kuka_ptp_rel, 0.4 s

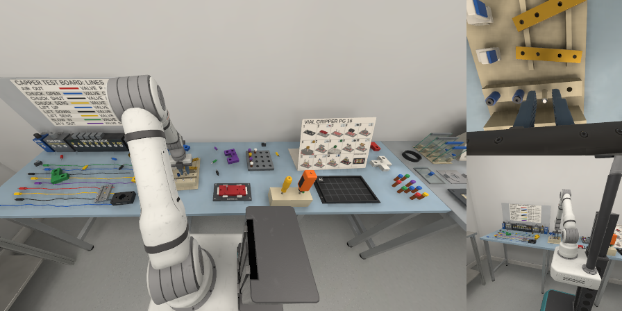R joints 74 37 113 0 31 10, 193 -469 50, 0 0 -100, -100 -9 0, 22. Torso joints 525. Base. Head -90 46. Camera -76 69 738, 0 -70 -72, -100 0 0

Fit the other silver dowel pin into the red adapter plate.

PTP_REL {A1 0.00, A2 0.38, A3 -0.07, A4 -0.01, A5 -0.30, A6 0.01}
